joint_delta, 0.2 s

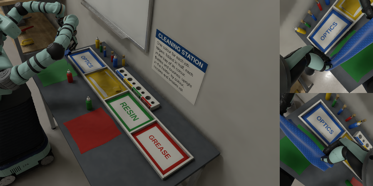R joints 138 54 -93 80 -95 118 -163, 535 -91 212, -66 6 -75, 75 -1 -66, 2, tips 12 32 105, 18 45 106, 4 47 105. L joints 137 51 -91 76 164 -121 93, 543 85 211, -65 2 -76, -76 3 65, 0, tips 13 -31 105, 18 -43 106, 3 -42 105. Torso joints 88. Base. Camera 95 -1402 1066, 47 56 -68, 80 -60 7

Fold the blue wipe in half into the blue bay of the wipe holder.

R470481490477508483491498t501502499i500498500m500499500 L469484493481481521472500t500497499i500502499m500500500 T521 B500500500
